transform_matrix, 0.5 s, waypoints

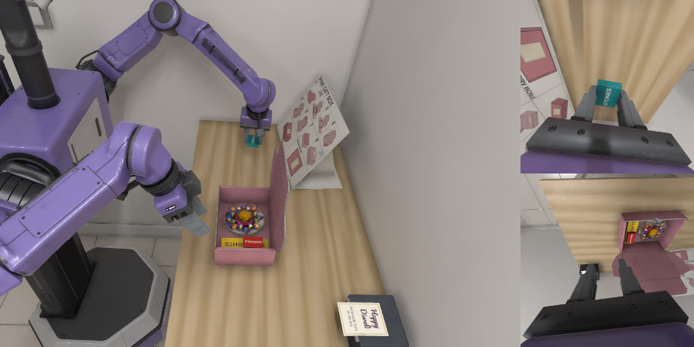R 444 -276 281, 44 9 -89, -20 98 0, 40. L 558 224 107, -1 22 -98, -100 5 2, 38. Base. Camera 512 -731 840, 6 73 -68, 100 0 10
right matrix: -0.875 -0.196 0.442 0.444 -0.176 0.981 0.087 -0.276 -0.451 -0.001 -0.893 0.281; gripper: 0.040
left matrix: -0.054 -0.999 -0.007 0.558 -0.975 0.051 0.216 0.224 -0.216 0.019 -0.976 0.107; gripper: 0.038
base: 0.000 0.000 0.000

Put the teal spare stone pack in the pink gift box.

right matrix: -0.875 -0.196 0.442 0.445 -0.175 0.981 0.088 -0.276 -0.451 0.000 -0.892 0.281
left matrix: -0.638 -0.762 0.113 0.531 -0.752 0.648 0.124 0.059 -0.168 -0.006 -0.986 0.126; gripper: 0.035
